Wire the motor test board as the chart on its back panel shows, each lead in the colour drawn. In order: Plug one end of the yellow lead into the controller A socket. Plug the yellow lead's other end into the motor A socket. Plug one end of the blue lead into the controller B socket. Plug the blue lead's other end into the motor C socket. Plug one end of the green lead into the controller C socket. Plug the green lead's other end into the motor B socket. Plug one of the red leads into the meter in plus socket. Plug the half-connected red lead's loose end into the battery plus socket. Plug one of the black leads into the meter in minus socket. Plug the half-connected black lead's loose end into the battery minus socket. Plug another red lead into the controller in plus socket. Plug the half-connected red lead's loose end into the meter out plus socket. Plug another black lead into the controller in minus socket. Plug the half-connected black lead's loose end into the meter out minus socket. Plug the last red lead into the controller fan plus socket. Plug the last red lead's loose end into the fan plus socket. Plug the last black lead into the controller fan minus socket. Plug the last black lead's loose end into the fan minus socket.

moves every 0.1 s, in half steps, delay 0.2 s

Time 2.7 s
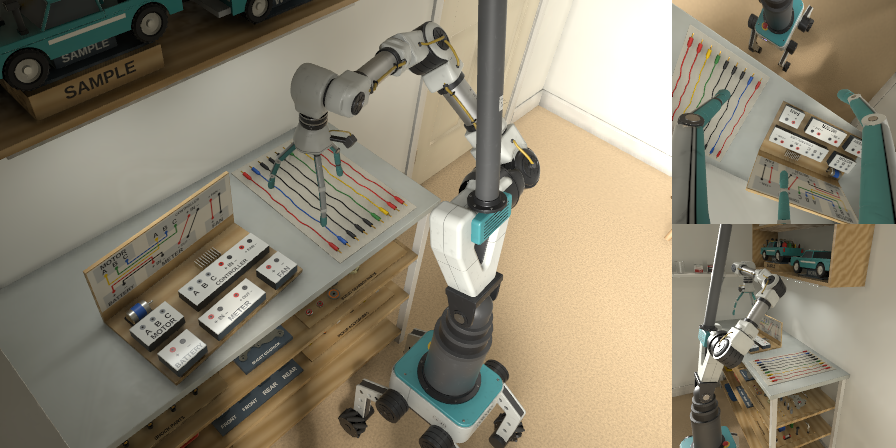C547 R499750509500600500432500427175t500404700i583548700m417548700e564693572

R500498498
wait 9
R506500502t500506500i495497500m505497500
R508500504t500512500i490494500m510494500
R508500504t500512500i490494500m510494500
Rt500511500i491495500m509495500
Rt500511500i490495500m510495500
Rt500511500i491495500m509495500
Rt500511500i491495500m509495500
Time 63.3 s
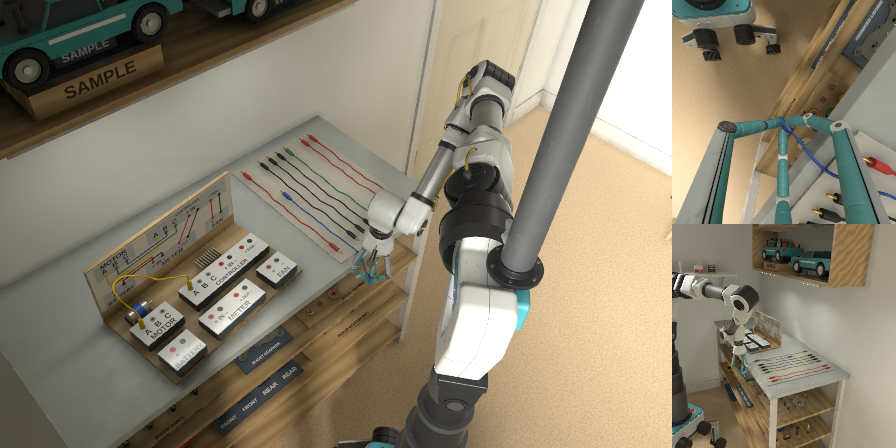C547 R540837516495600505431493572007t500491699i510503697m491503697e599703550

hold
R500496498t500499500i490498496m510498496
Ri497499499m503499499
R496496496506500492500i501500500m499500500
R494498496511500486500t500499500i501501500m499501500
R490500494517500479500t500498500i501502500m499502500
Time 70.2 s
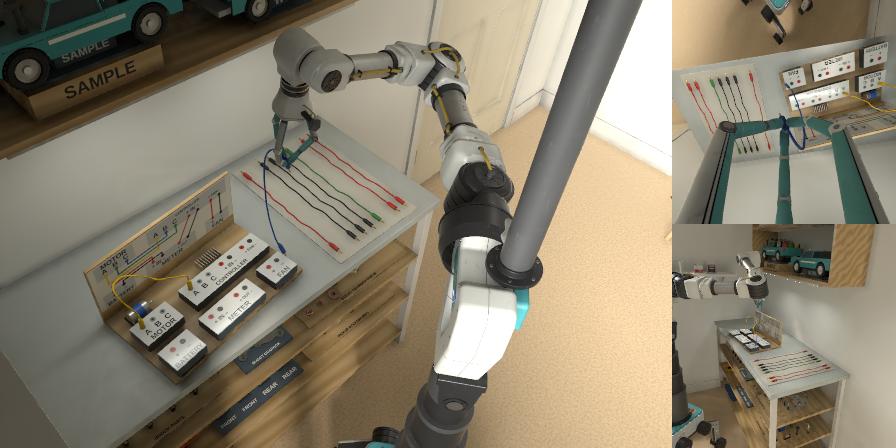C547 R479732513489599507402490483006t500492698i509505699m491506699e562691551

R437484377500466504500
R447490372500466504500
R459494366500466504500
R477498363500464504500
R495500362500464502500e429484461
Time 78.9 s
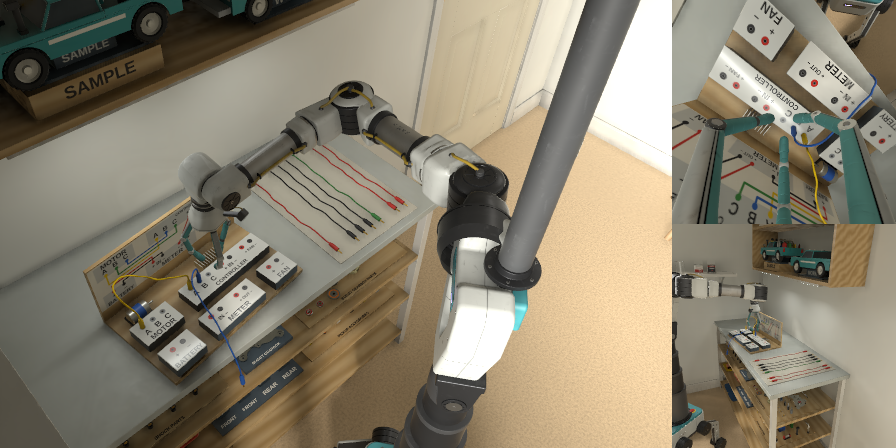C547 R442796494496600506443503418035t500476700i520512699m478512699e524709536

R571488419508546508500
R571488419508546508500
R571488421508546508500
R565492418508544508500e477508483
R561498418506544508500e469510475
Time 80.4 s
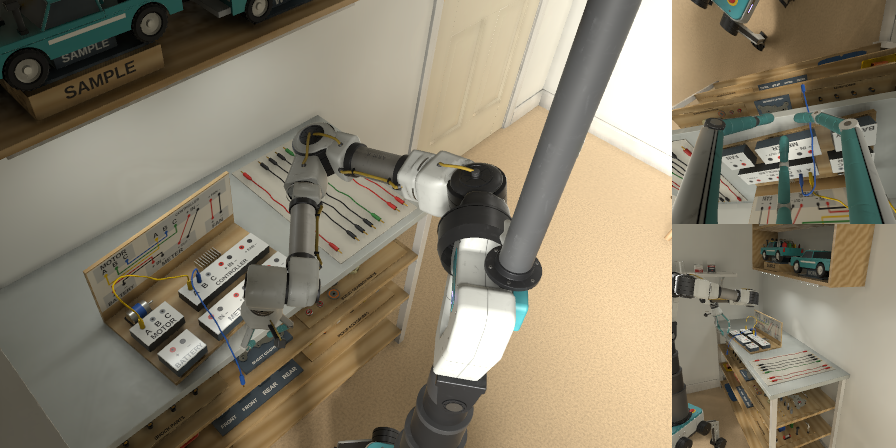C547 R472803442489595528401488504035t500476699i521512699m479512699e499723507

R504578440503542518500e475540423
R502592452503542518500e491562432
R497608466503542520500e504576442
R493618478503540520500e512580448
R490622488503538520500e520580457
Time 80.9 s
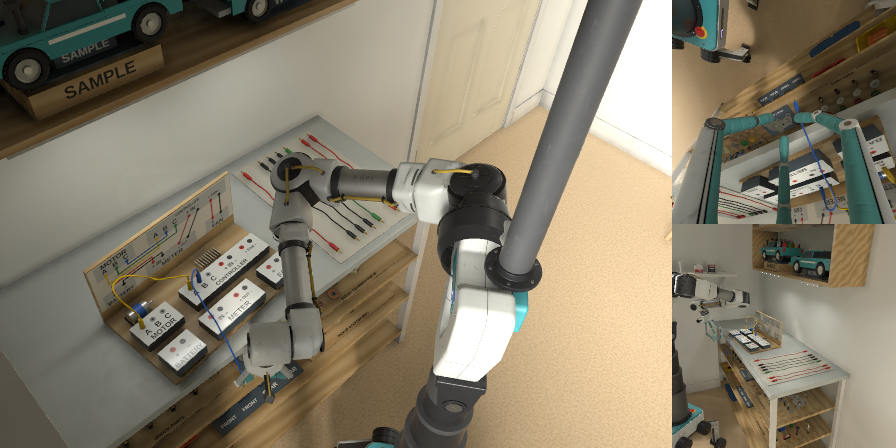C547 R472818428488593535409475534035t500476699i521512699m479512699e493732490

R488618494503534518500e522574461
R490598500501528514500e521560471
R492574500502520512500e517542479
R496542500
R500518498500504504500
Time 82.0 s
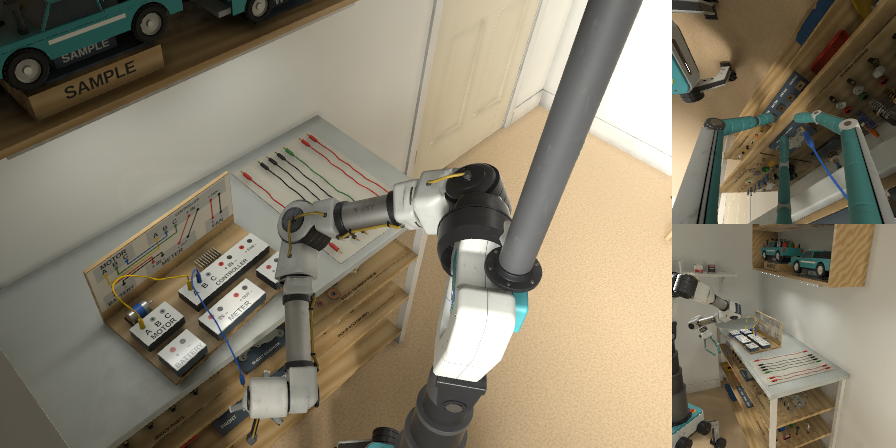C547 R470847427486590542427462557035t500476699i521512699m479512699e497748480

R481490533490502492500t500508498i490494497m509494497
R464488559486502487500t500503499i496498499m503498499
R453488570487502485500t500497501i503502501m497502501
R451490566490502490500
R456494550
R473498527
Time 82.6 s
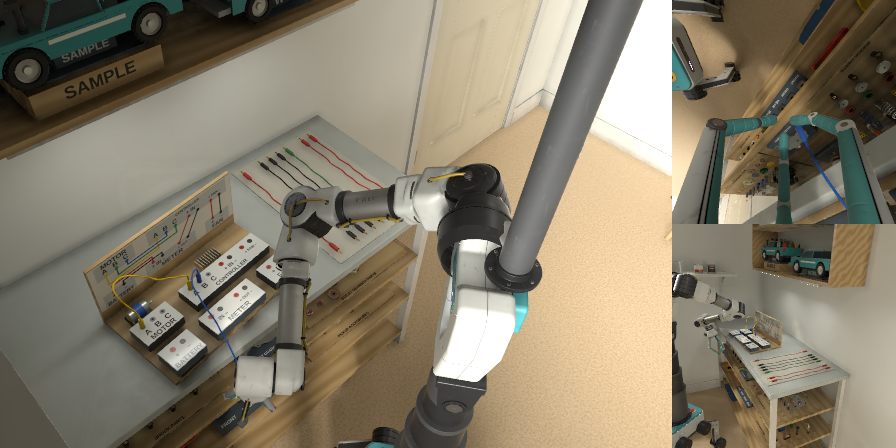C547 R463845438494594535426473561032t500477699i519511699m481511699e499743492

Re496490504
hold
hold
hold
hold
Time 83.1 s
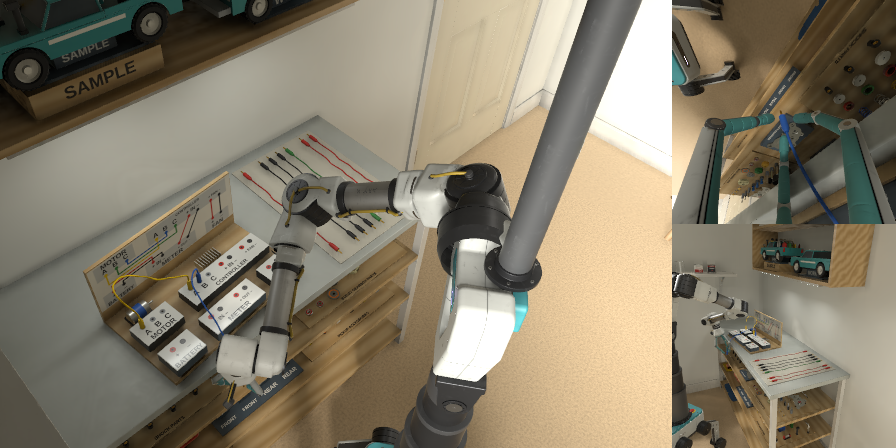C547 R459845441494594534426474561034t500477699i520512699m480512699e499741494

hold
R500500502t500504500i497498500m503498500
R498504506
Rt500505500i496498500m503498500
Rt500504500i497498500m503498500
Rt500504500i497498500m503498500
Rt500504500i497498500m503498500
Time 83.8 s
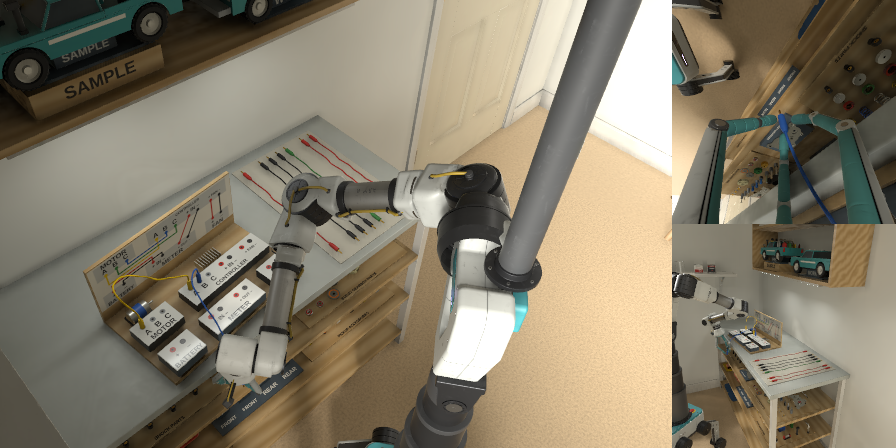C547 R459846442494594534426474561024t500482699i516509699m483510699e499742494

Rt500504500i497498500m503498500
Rt500504500i497498500m503498500
Rt500504500i497498500m503498500
Rt500504500i497498500m503498500
Rt500504500i497498500m503498500
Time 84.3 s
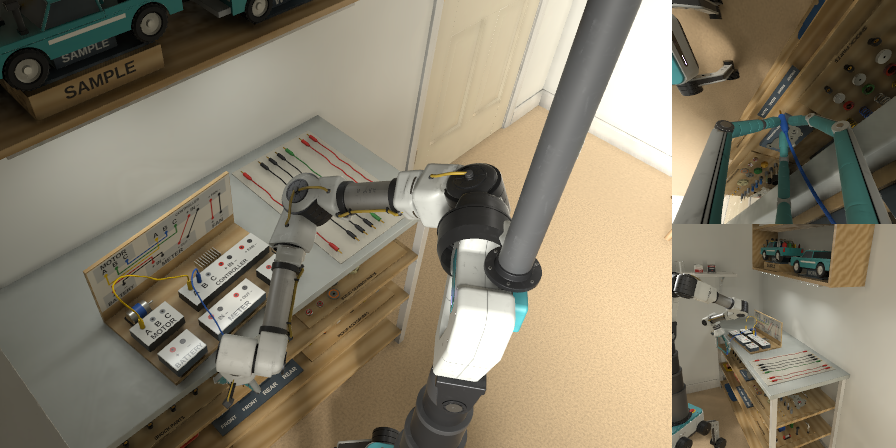C547 R459846442494594534426474561012t500489699i511506699m488507699e499742494

Rt500500501i500501500m500501500
Rt500504498i494497498m505497498
Rt500509496i488493495m512493495
Rt500513494i484490493m516491493
Rt500511496
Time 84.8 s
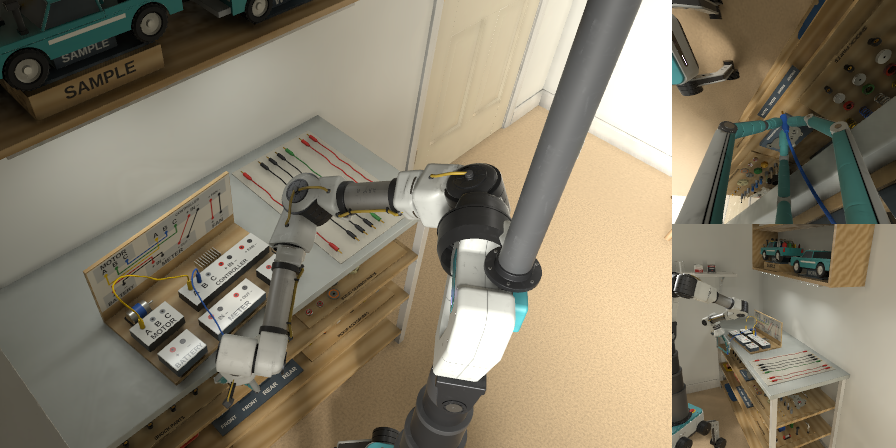C547 R459846442494594534426474561008t500492699i510506699m490506699e499742494

Ri484491493
R510488490
R521476481500498500500
R521446473500490500500
R515414475500480500500
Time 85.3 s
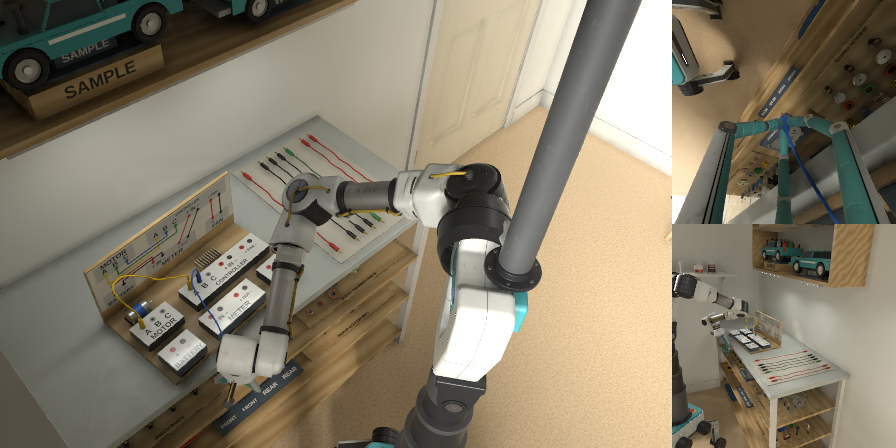C547 R460845441494594534425474561006t500493698i509506699m491505698e499741494

R505386480500470500500e483438523
R498372488500464500500e483424531
R492366492500462500500e485416533
R490364494498460500500i484490493m515494495e491418534
R488364496498460498500e495416534
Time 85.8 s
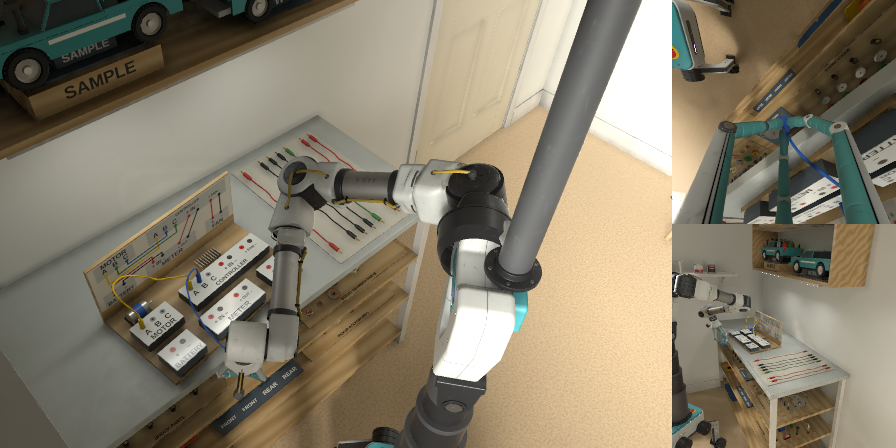C547 R461822437487594531414473545006t500493698i509506699m491505698e496729499

R486366495498460498500e499416534
R472374507500458500500e505418538
R455386520500456500500e514422547
R432412541500458500500e522436549
R412442557498460500500e532454555
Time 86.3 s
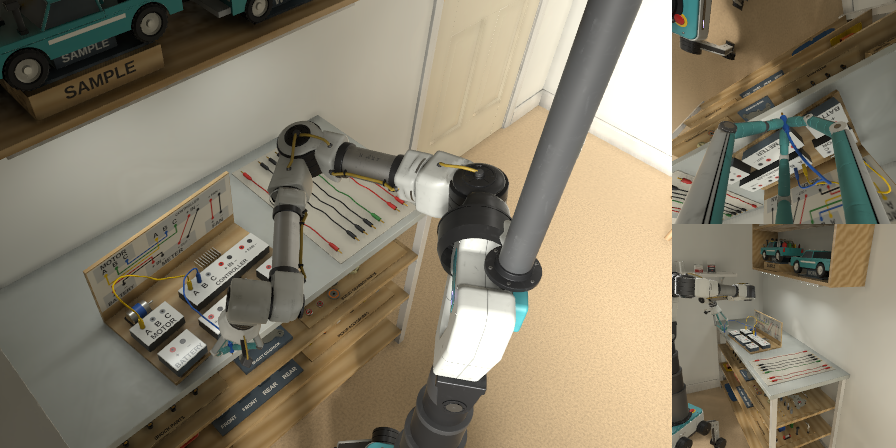C547 R455795438478594525405474516006t500493698i510505699m491506699e496712507

R399472570498466500500e532472549
R395492576500468502500e532486545
R393500578500470502500e525490533
R395504578500472502500
R395510576500472502500t500509497i483491492m515493494
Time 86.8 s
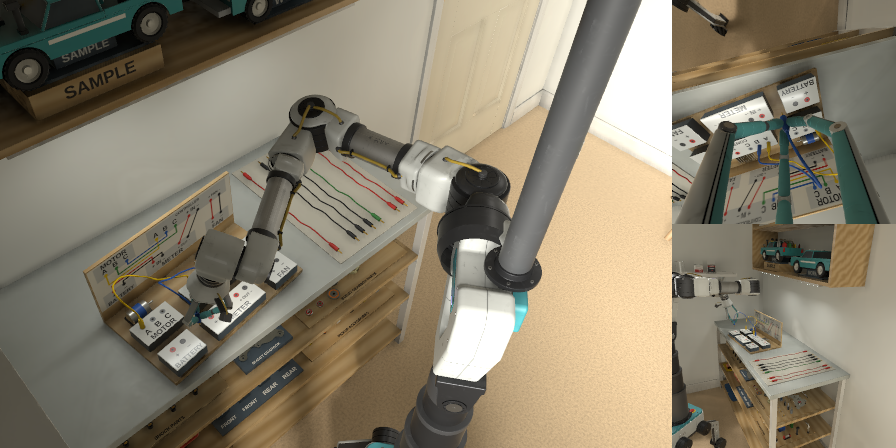C547 R434788452473595517404474492006t500493698i510505699m491506699e502705516

R401516574500474502500
R418532561500480502500
R440548546500486502500
R465558529e500528496
R481554517e500524496
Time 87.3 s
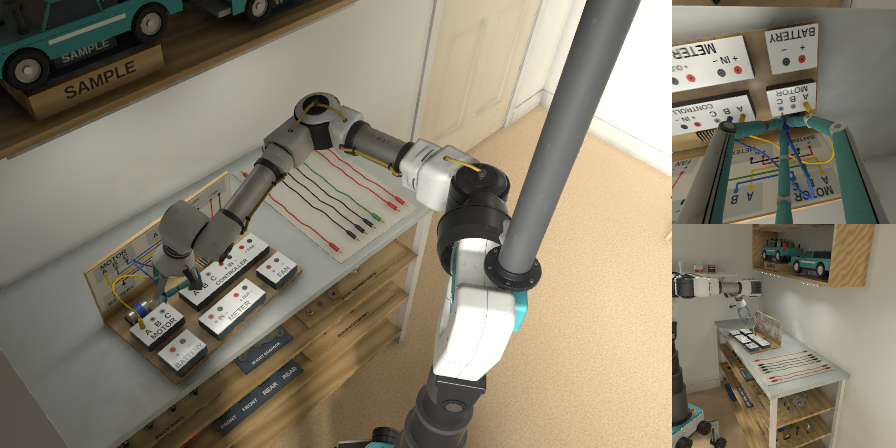C547 R414794467470595512407474476006t500492698i509505699m491505699e503707518

R492538508
R496518502
hold
hold
hold
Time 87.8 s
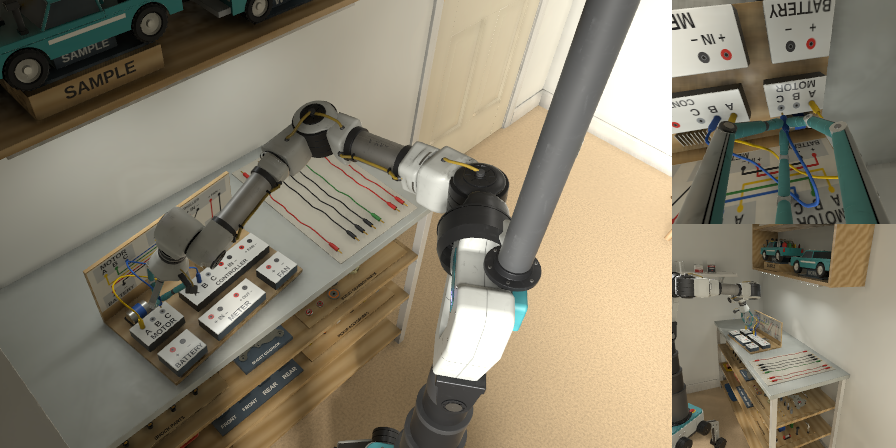C547 R411802469470595511407473474006t500492698i509505699m491505699e503710517

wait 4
R506504494
R510510492
R508512492
R504508496
R498506500
R496506502
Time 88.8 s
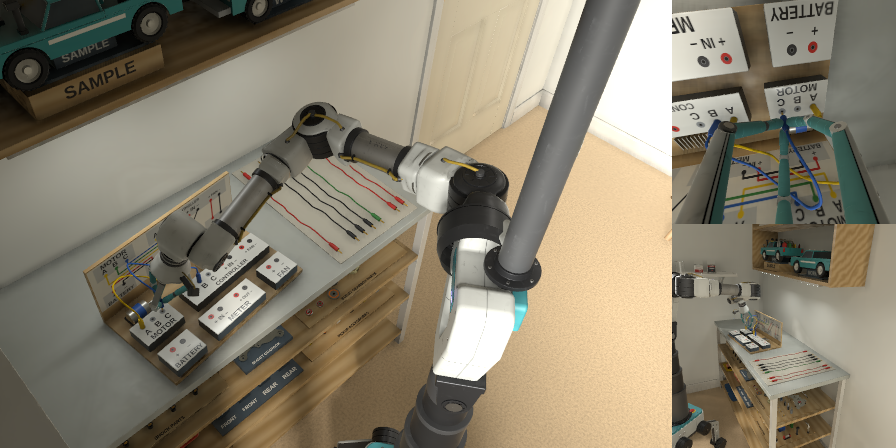C547 R412804469470595511407473474006t500492698i509505699m491505699e503712517

R498508500
R500508498t501508497
hold
hold
hold
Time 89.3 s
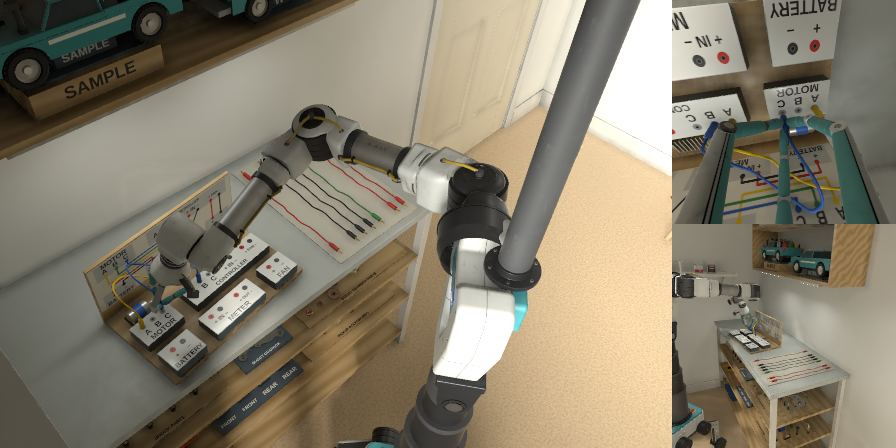C547 R411806469470595511407473474006t500492698i509505699m491505699e503713516

R500500500496500488500t501514495i476488489m522489490
R498498502491500476500t501515494i474487487m524488488
R494498502489500468500i474486487
R492498500487500465500m524489489
R494498502489500466500
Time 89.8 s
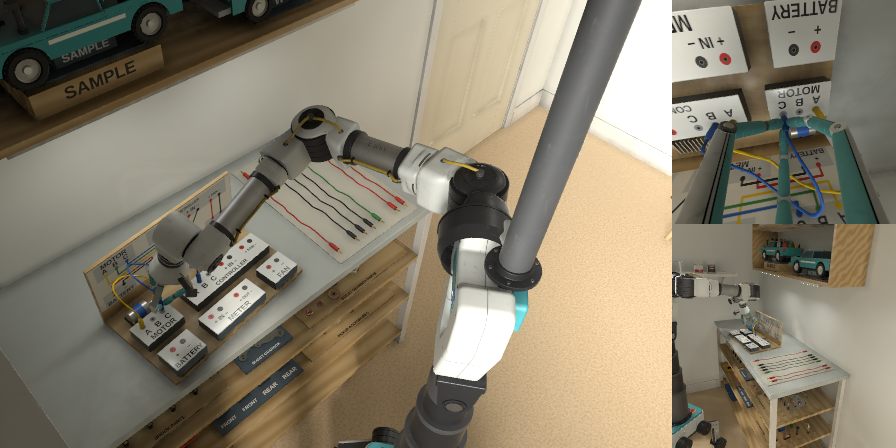C547 R412806469477597508405480475005t500493698i509506698m491504698e500712513

R494500500489500468500m524490489
R498506498491500476500
R502512496i475485487
R506518498
R508522498m524491490
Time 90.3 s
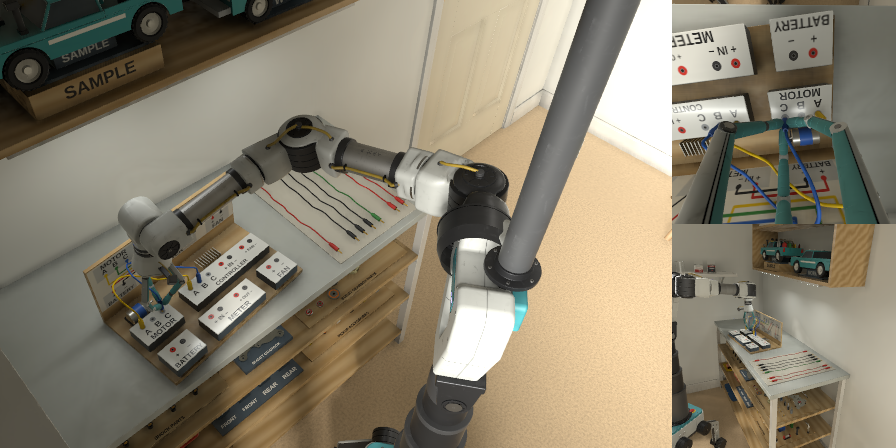C547 R411806469499600500403499476005t500493698i509506698m492504697e495712504

R506522500
R506524498e498508494
R506528498m523492491
R508532500
R508530500t500518493i476486490m522488491
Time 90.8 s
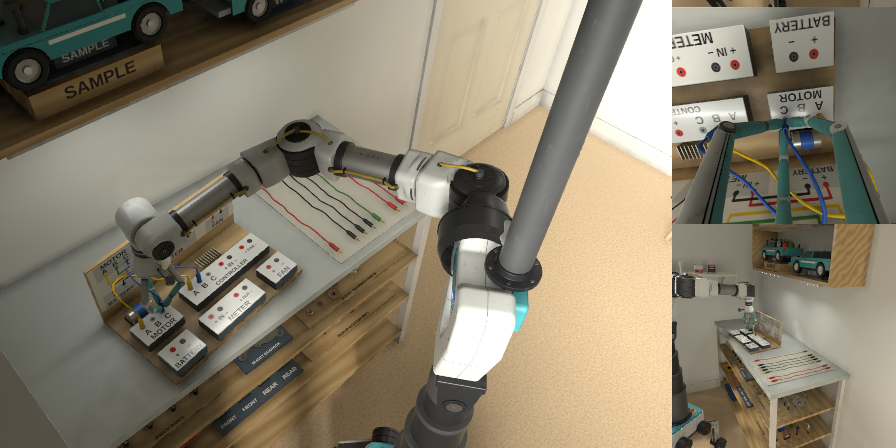C547 R411808469499600500403499476005t500493698i509505698m492504697e494713503

hold
hold
hold
hold
R506516498t500508497i488492495m511494496
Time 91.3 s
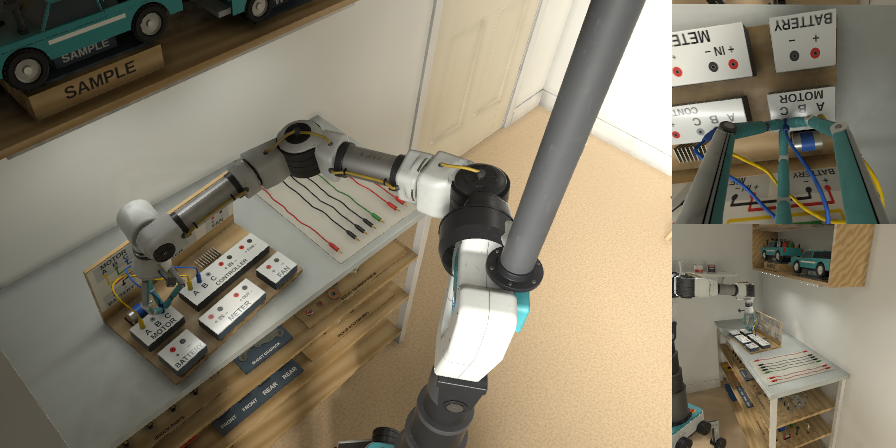C547 R411810469499600500403499476005t500494698i509506698m492504697e494713503

R504508498t500499500i500500501m500500501
R502500498500500500500i501500500m499500500
R504490498t500498500i501500500m499501500
R514464495t500498500i501500499m499501499
R532442493t500497500i501501500
R565430487t500498500i501501500m500501499
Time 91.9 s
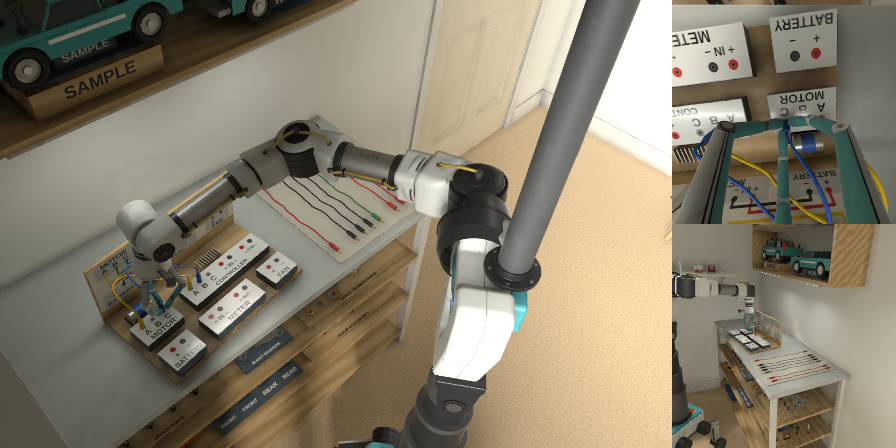C547 R412809469500600499403500476010t500491698i511507698m488506698e495713505

R593430486500502500500t500497500m500501500e547458574
R614432494498506496500t500496501m499501502e559458582
R618430509494512492500t500495501i502500501m498501502e563458581
R617432527491520486500t500496501m498501502
R612434542489526484500t500498501m499501501
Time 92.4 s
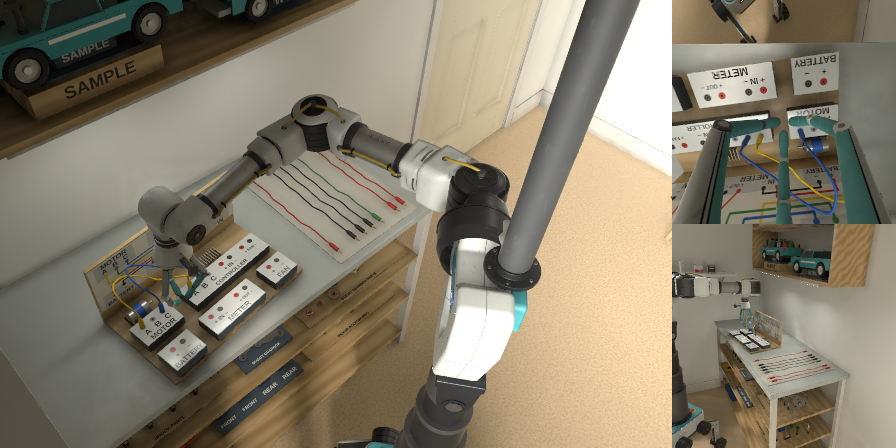C547 R430794468500600499402500479016t500486699i513508699m487507699e505704520

R610442556489528480500
R612454564489528480500
R609468572489528480500
R609480576489528480500m499501500
R609488580491526478500e600492558
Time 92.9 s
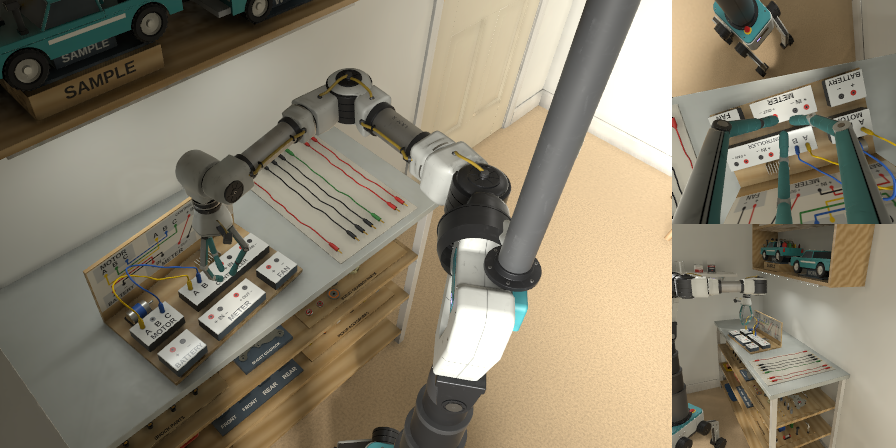C547 R455783479511599489401511498019t500484700i514508699m486508699e524700536

R609496582493526478500
R609500584493526480500
R609502584493526480500
R607502586493524480500
R607504586493524480500
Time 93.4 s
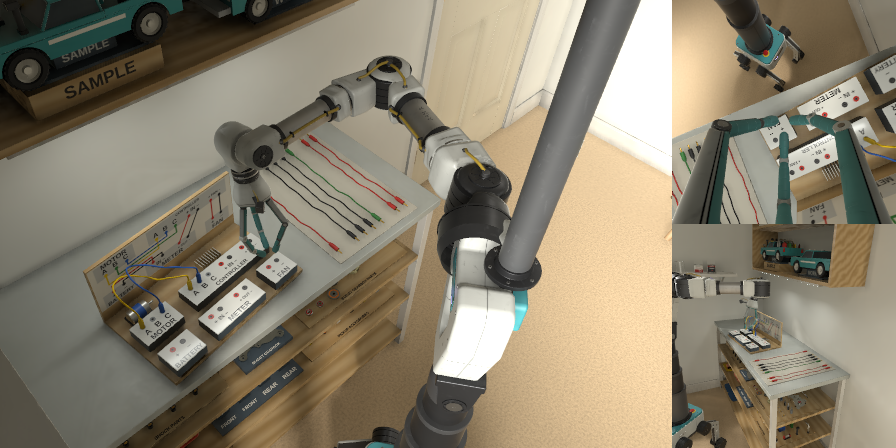C547 R479782496522595479405526516020t500484700i514508699m485509700e546699547

R603508588495524480500
R602512592495524478500
R596516596495524478500
R594520598495522478500
R588526602497522478500
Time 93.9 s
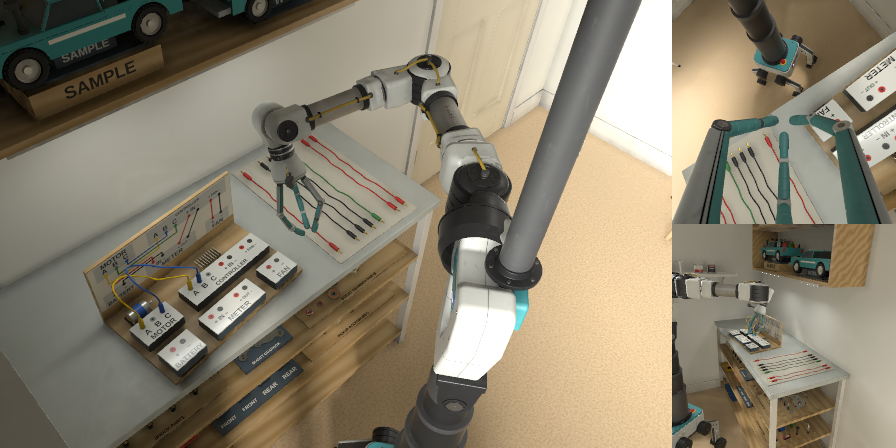C547 R501784515531590469414540531020t500484700i514508699m485509700e568701552

R586532601497522478500
R580536605499522478500
R578540607499520478500
R574542607499520478500
R572544609499518478500
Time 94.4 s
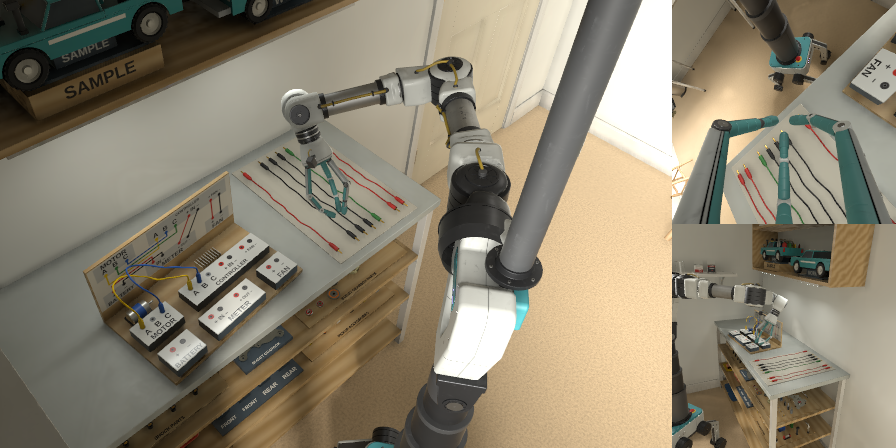C547 R520791537539583461428554543020t500484700i514508699m485509700e578703552

R570546609499518478500e470508501
R568550607499518478500
R560562594501516482500
R551572578501514484500
R534574549
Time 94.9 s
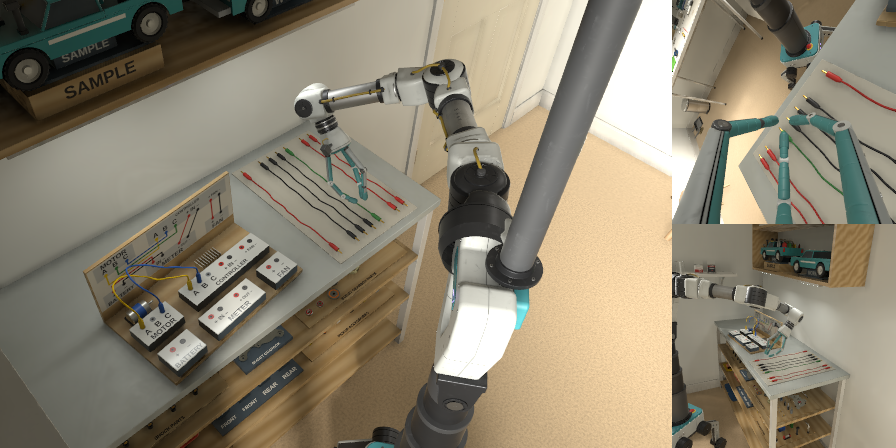C547 R535802560546575452444566550020t500484700i514508699m485509700e573705552

R519562525
R508538506
R504516498502500500500
hold
hold
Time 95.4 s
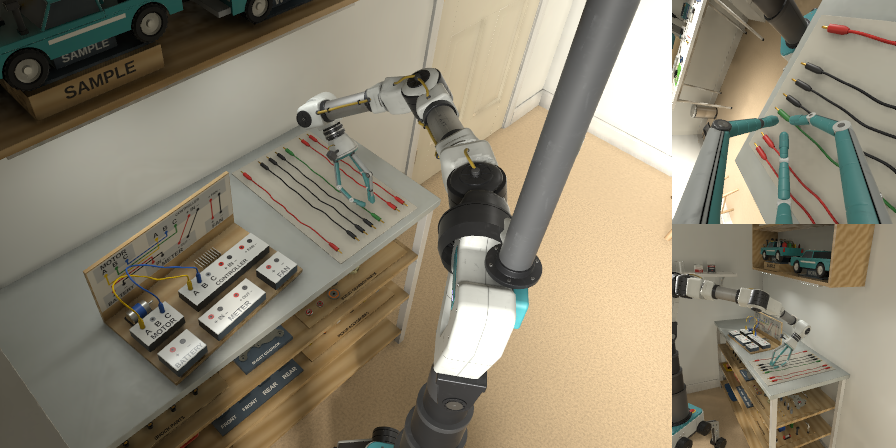C547 R539814567547573451449568552020t500484700i514508699m485509700e565710551

hold
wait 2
R513506486
R521518477500502500500
R531528469
R531532469500504500500
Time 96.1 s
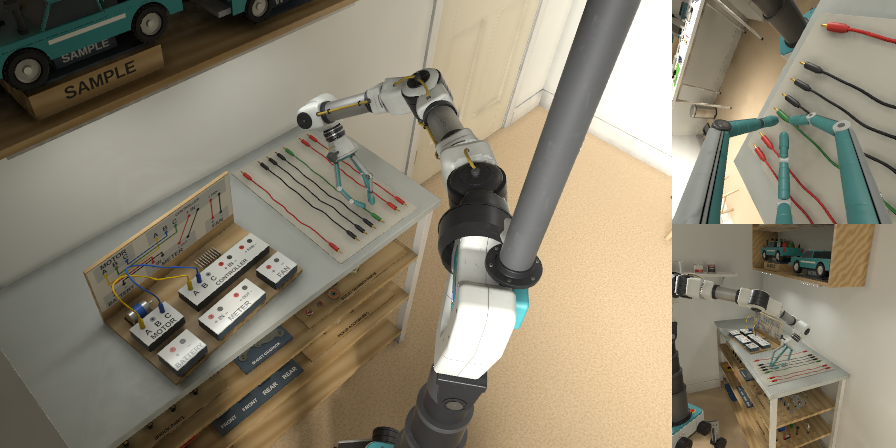C547 R541816565547573451450568553020t500484700i514508699m485509700e566710551

R527528473
R519522481
R510512488
hold
Rm500501501
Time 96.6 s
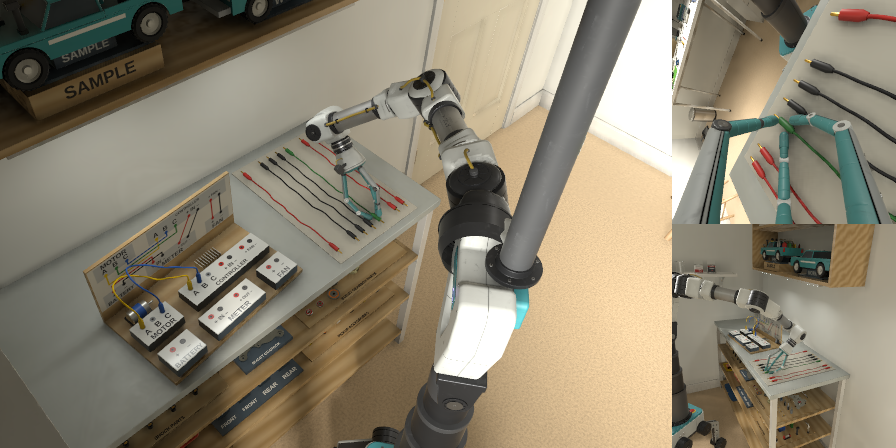C547 R545821561547573450450568553019t500484700i514507699m486507699e569711551

Ri501502501m500502501
Ri501503501
hold
Rt500505500i486494497m514494497
Ri482492493m518492493
hold
Ri486497494m514497494
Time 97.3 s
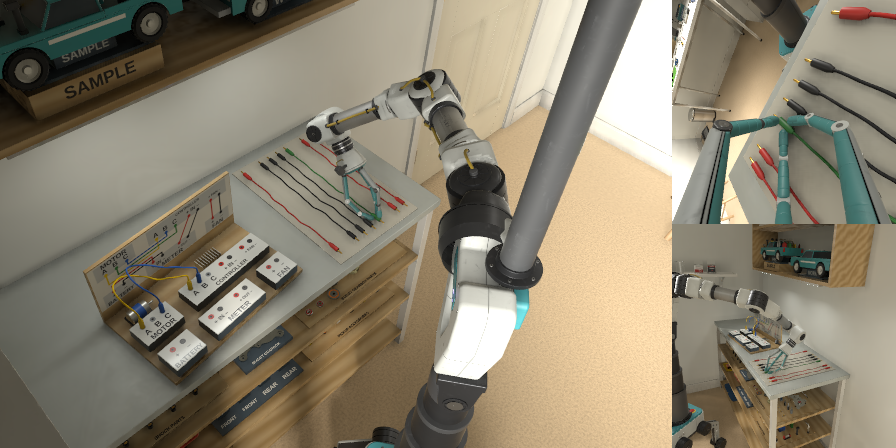C547 R545822561547573450451569553009t500488700i510503698m490503698e569711551

Rt500503500i487499495m513499495
Rt500504499
Rt500505499
hold
hold
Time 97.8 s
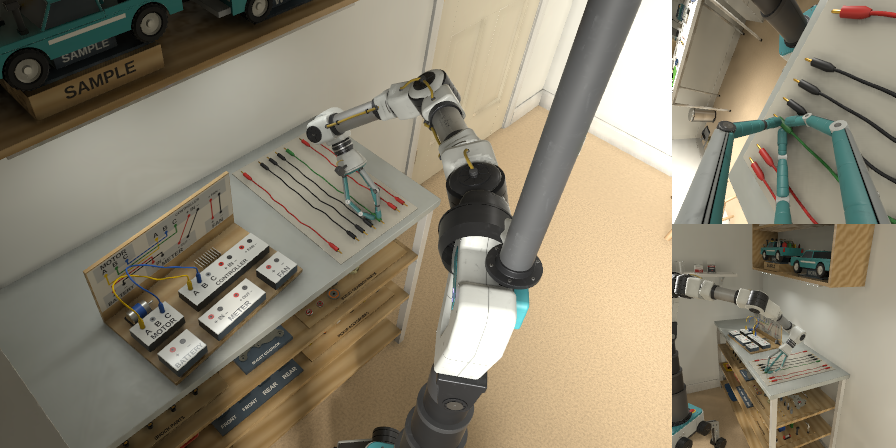C547 R545822561547573450451569553007t500490700i509503697m490503697e569711551

hold
R513486486504500504500
R525478473510500508500
R542476458517500517500
R552482448525500523500
R554488442529500529500
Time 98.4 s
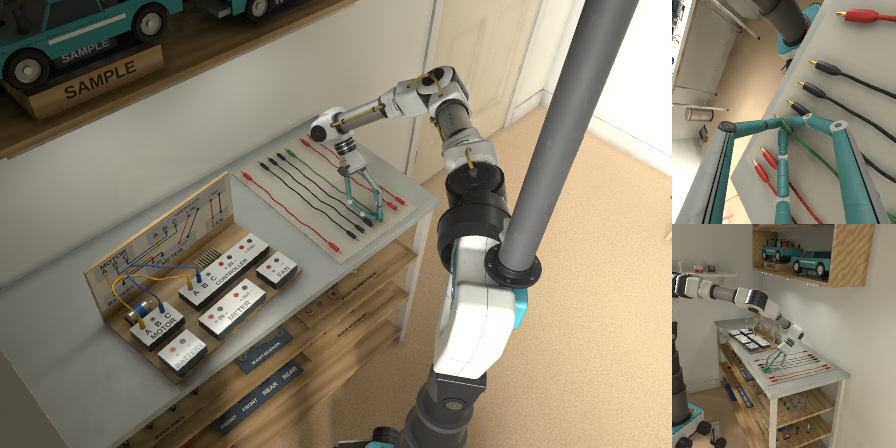C547 R548820558544577454448564556007t500490700i509503697m490503697e580707552

R554492440531500531500e651460474
R554494438531498531500e648466462
R554496438531498531500e638464453
R550504440531500531500e618466451
R546514446529500531500
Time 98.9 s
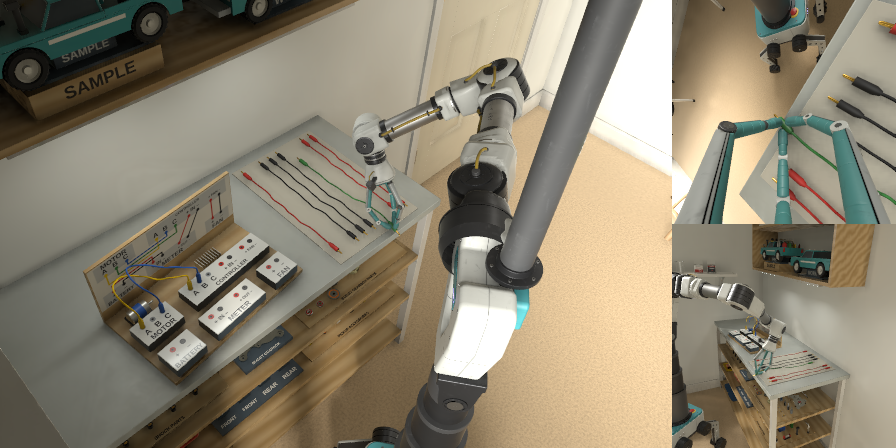C547 R558820548526593474436537568007t500490700i509503697m490503697e612698546

R536532459527500529500
R525548471525500527500
R517560479525500525500
R513564482523498523500
R511556484521498521500e500508500
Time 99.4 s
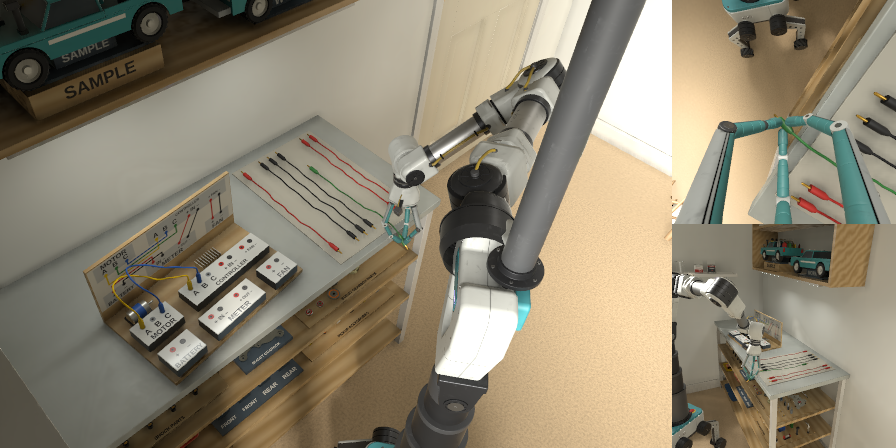C547 R564828541506600494432509573007t500490700i509504697m490503697e627692538

R506544488515498517500e492504506
R504526490510500510500e488500508
hold
R500502498502500502500
hold
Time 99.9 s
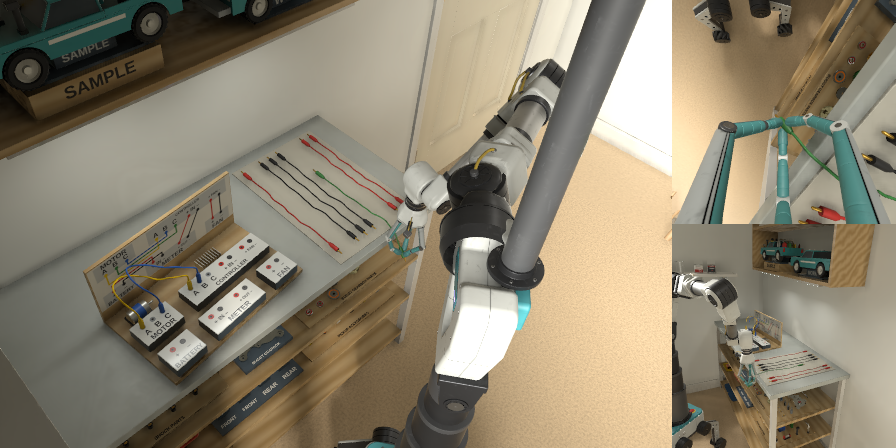C547 R565837539496600505431494572007t500491699i509503697m490503697e627693538

hold
R500498498
Rt500499500i493499498m507499498
Rt500499500i500500501m500500501e494496504
R500498498504500496500i501500500m499500500e480494511
R496498496508500490500t500499500i501501500m499501500e457496522
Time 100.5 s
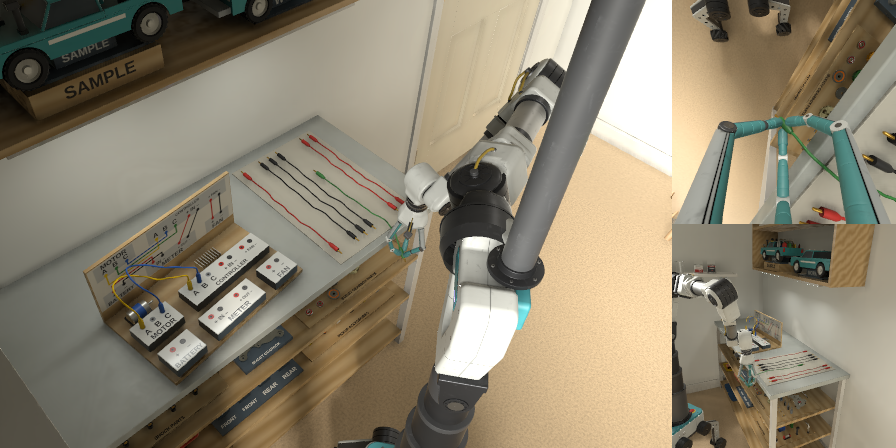C547 R565837539495600505431493572008t500490700i510504698m490504698e627693538

R492500496515500483500t500498500i501501499m499501499
R488500494519500477500t500497500i502502500m498502500e424516537
R488500496521500475500t500489500i508506501m492506501e418516539
R490498496521502477500i508506501m492506501e419522533
R492498496517502483500i505505501e439518524
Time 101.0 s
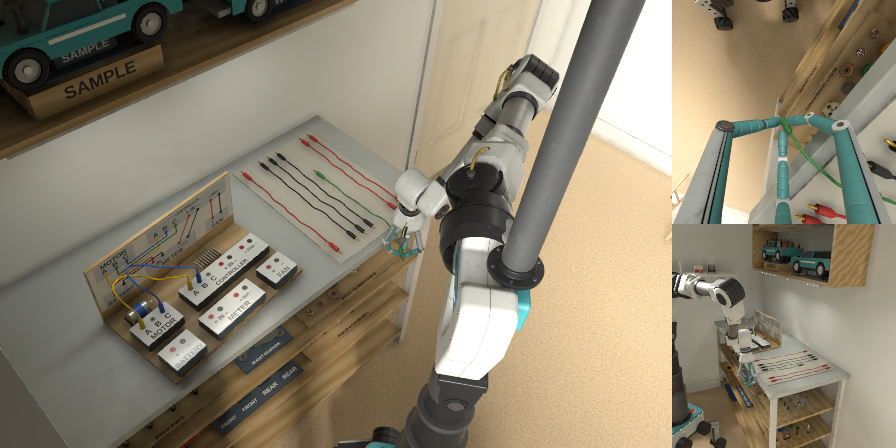C547 R565837540509598516430495572023t500482700i516508698m484508698e615694544

Rt500498500m499502501e463512513
Rm500501501
hold
hold
hold
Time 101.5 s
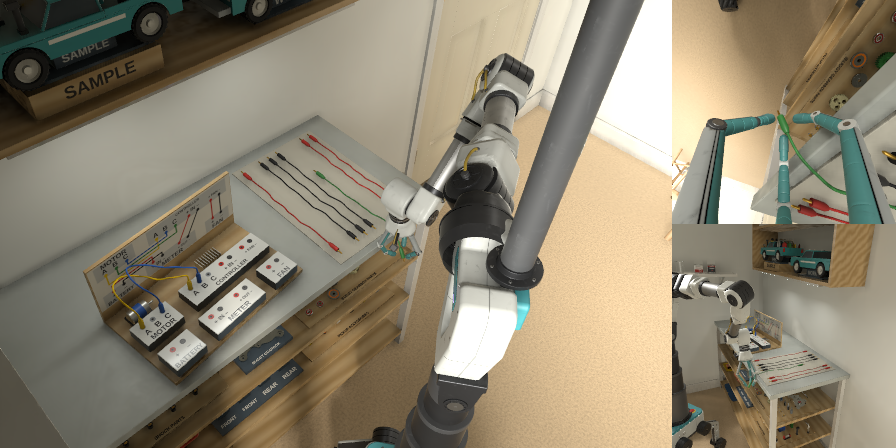C547 R564837540515596522431495572032t500478700i519511699m480511700e607696548

hold
R500500498
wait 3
R500498498t500503500i499499501m503499500
Rt500505500i497498501m505498500
R500498500t500505500i496498500m505498500
Rt500505500i495497500m504497500
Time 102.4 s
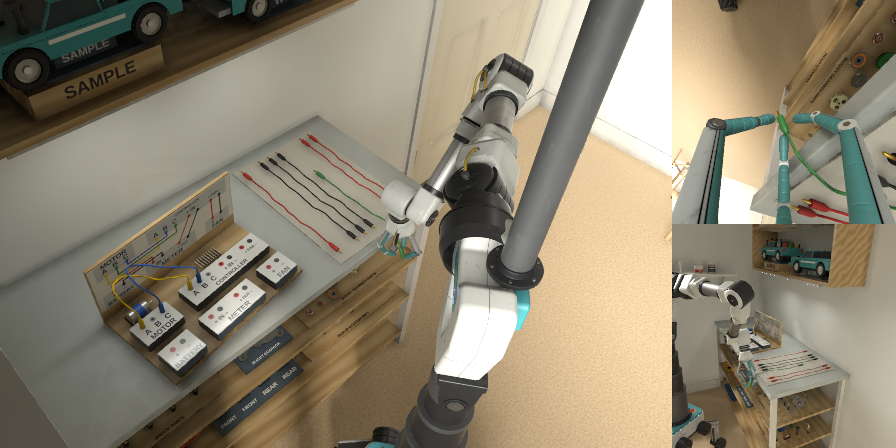C547 R564837540515597522431495572029t500479700i519511700m482511700e607697548

Rt500505500i495497500m504497500
Rt500505500i496497500m504497500
Rt500505500i495497500m505497500
Rt500505500i495497500m505498500
Rt500505500i499500500m505497500
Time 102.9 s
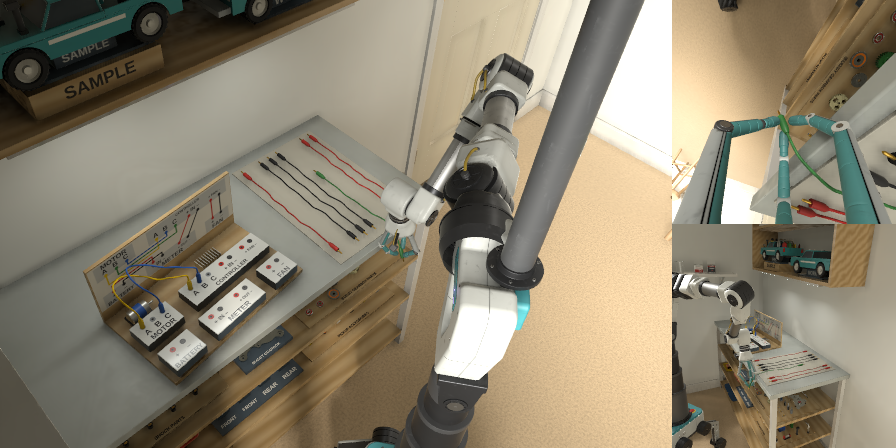C547 R564837540515597522431495572012t500488700i511506700m489506700e607697548

Rt500504498i494497497m506497497
Rt500508496i487493494m512493494
Rt500512494i481489491m516490492
Ri482490492m515492493
Rt500511496
